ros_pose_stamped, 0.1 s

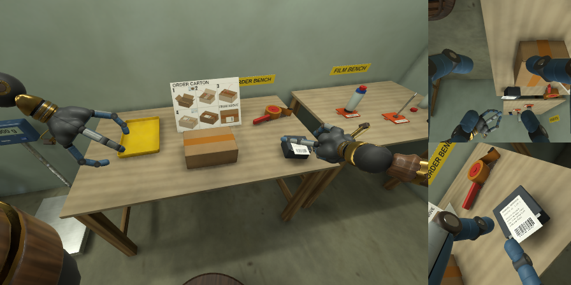R 721 -334 213, 83 11 -54, -54 -7 -84, 27, tips 0 -24 179, 143 0 160, 0 23 179, -146 0 157. L 466 420 305, 21 -57 -80, 48 77 -42, 99, tips 0 60 179, 60 0 179, 0 -59 179, -60 0 179. Base. Head 9 45. Camera 109 14 734, 70 12 -70, 16 -99 0
right_pose: {position: {x: 0.7215, y: -0.3343, z: 0.2132}, orientation: {x: -0.658, y: 0.580, z: -0.316, w: 0.361}}
right_gripper: {position: 0.0273}
right_thumb: {thumb_x: 0.0000, thumb_y: -0.0237, thumb_z: 0.1789}
right_index: {index_x: 0.1430, index_y: -0.0003, index_z: 0.1603}
right_middle: {middle_x: 0.0000, middle_y: 0.0231, middle_z: 0.1786}
right_ring: {ring_x: -0.1463, ring_y: 0.0002, ring_z: 0.1573}
left_pose: {position: {x: 0.4664, y: 0.4204, z: 0.3050}, orientation: {x: 0.210, y: 0.924, z: -0.267, w: 0.174}}
left_gripper: {position: 0.0994}
left_thumb: {thumb_x: 0.0000, thumb_y: 0.0598, thumb_z: 0.1789}
left_index: {index_x: 0.0596, index_y: -0.0001, index_z: 0.1787}
left_middle: {middle_x: -0.0003, middle_y: -0.0591, middle_z: 0.1785}
left_ring: {ring_x: -0.0597, ring_y: 0.0001, ring_z: 0.1787}
base: {forward: 0.0000, left: 0.0000, turn_left: 0.000}
head: {pan: 0.163, tilt: 0.779}

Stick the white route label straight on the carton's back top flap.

right_pose: {position: {x: 0.7225, y: -0.3343, z: 0.2123}, orientation: {x: -0.659, y: 0.581, z: -0.315, w: 0.359}}
right_gripper: {position: 0.0274}
right_thumb: {thumb_x: 0.0000, thumb_y: -0.0236, thumb_z: 0.1788}
right_index: {index_x: 0.1470, index_y: -0.0003, index_z: 0.1563}
right_middle: {middle_x: 0.0000, middle_y: 0.0235, middle_z: 0.1788}
right_ring: {ring_x: -0.1461, ring_y: 0.0003, ring_z: 0.1572}
left_pose: {position: {x: 0.4674, y: 0.4201, z: 0.3045}, orientation: {x: 0.210, y: 0.924, z: -0.267, w: 0.173}}
left_gripper: {position: 0.0998}
left_thumb: {thumb_x: 0.0000, thumb_y: 0.0597, thumb_z: 0.1790}
left_index: {index_x: 0.0599, index_y: -0.0001, index_z: 0.1787}
left_middle: {middle_x: -0.0003, middle_y: -0.0588, middle_z: 0.1786}
left_ring: {ring_x: -0.0596, ring_y: 0.0002, ring_z: 0.1787}
base: {forward: -0.0201, left: 0.0015, turn_left: -0.015}
